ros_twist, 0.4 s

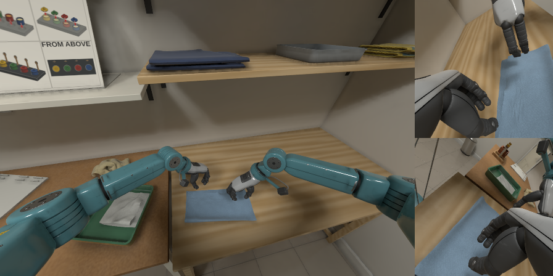R 410 -213 92, -1 -9 -100, 19 98 -9, 29, tips 15 25 125, 21 69 126, 4 69 125. L 502 -63 92, -14 -1 -99, -47 88 6, 24, tips 15 -27 123, 21 -65 125, 5 -67 125. Base. Head -12 38. Camera 147 -18 631, 77 -16 -62, -21 -98 0

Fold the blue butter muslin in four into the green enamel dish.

right_twist: {linear: {x: -0.023, y: 0.058, z: -0.009}, angular: {x: 0.10, y: 0.00, z: 0.01}}
right_gripper: {position: 0.029}
right_thumb: {thumb_x: 0.000, thumb_y: 0.000, thumb_z: 0.000}
right_index: {index_x: 0.000, index_y: 0.000, index_z: 0.000}
right_middle: {middle_x: 0.000, middle_y: 0.000, middle_z: 0.000}
left_twist: {linear: {x: -0.017, y: -0.049, z: -0.006}, angular: {x: -0.03, y: -0.11, z: -0.47}}
left_gripper: {position: 0.029}
left_thumb: {thumb_x: 0.000, thumb_y: 0.007, thumb_z: 0.002}
left_index: {index_x: -0.001, index_y: -0.008, index_z: 0.002}
left_middle: {middle_x: -0.002, middle_y: -0.005, middle_z: 0.000}
cmd_vel: {linear: {x: 0.000, y: 0.000}, angular: {z: 0.000}}
head: {pan: 0.00, tilt: 0.00}
